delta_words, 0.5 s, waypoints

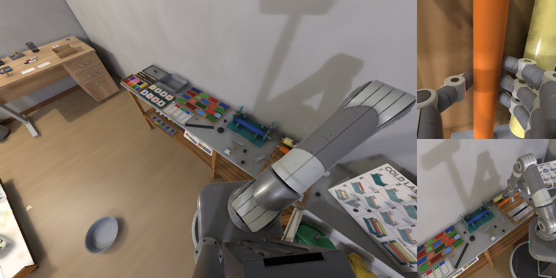R 609 858 404, 13 98 16, 62 -21 76, 37, tips 0 -31 176, 30 29 178, 0 29 178, -30 29 178. Base. Camera 897, 0 84 54, 100 0 0

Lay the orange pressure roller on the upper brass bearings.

R right 1 up 24 close 18t500524491i500486496m500485497r500486497 B500500500
